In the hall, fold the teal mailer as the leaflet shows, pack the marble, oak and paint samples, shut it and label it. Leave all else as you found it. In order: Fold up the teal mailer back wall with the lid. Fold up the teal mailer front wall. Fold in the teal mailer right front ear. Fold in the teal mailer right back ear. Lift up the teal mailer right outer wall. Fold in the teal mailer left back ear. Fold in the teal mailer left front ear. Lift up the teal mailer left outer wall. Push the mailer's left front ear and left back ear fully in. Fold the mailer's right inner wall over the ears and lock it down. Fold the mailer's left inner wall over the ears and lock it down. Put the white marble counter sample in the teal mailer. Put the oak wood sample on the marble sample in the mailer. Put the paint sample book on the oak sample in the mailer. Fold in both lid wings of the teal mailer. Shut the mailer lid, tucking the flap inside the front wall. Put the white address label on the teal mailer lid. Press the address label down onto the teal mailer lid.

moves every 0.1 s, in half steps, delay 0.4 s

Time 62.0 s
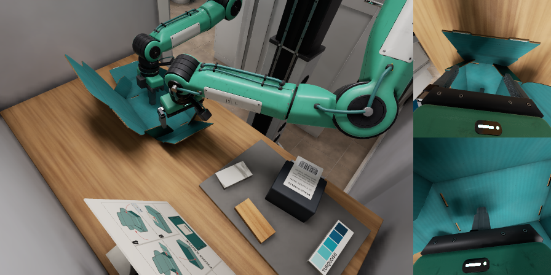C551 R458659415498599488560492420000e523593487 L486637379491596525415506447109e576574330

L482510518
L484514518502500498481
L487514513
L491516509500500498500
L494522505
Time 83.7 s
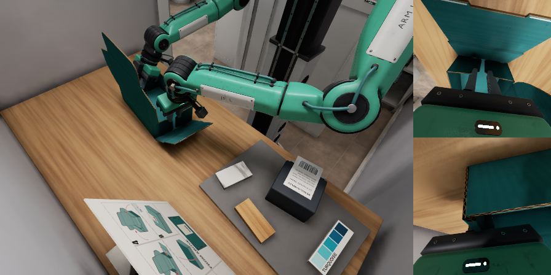C551 R441656426459586468561500421009e533589501 L480642383484596522420501440024e574577335

L536458451505432493492
L538468448507424493500
L537478446507424493500
L535492447507424493500
L531502447507424493500
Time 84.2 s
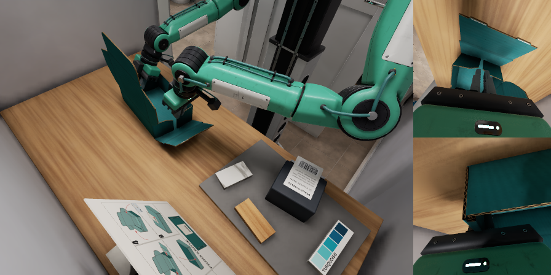C551 R441656426459586468561500421009e533589501 L486631376480596519443504418000e586577331

L532510449507424493500
L531512447507424493500
L533512447507424493500
L530510451506428495500
L519506470504454498500
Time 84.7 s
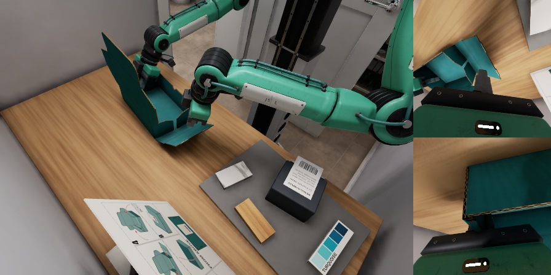C551 R441656426460586468561500421009e533589501 L495628362475596511503512401000e599580334

hold
hold
L498500502
hold
hold
